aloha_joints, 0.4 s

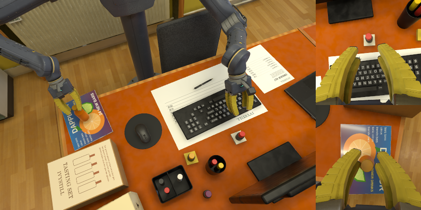R joints 59 83 -85 130 -153 63 39, 469 -434 919, 50 5 -86, 9 -100 0, 34. L joints 48 31 -38 94 63 -104 -110, 756 286 962, 59 4 -81, 7 -100 0, 42. Camera 1003 -117 1754, -45 8 -89, 31 95 -7
[0.834, 0.547, -0.658, 1.635, 1.092, -1.808, -1.927, 0.38, 1.036, 1.450, -1.479, 2.271, -2.663, 1.100, 0.688, 0.31]

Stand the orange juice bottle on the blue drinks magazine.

[0.834, 0.548, -0.658, 1.636, 1.092, -1.808, -1.926, 0.37, 1.035, 1.450, -1.480, 2.270, -2.662, 1.096, 0.690, 0.43]
